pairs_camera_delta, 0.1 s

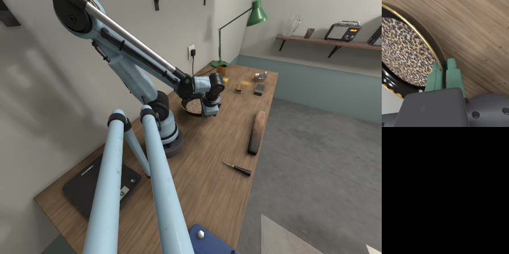R 64 -56 592, -7 37 93, 16 92 -35, 9. Camera 468, 0 -69 -72

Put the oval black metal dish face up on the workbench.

position x=+29 y=+35 z=-27 rotation rx=+0.0 ry=+5.6 rz=+5.8 grip=-8
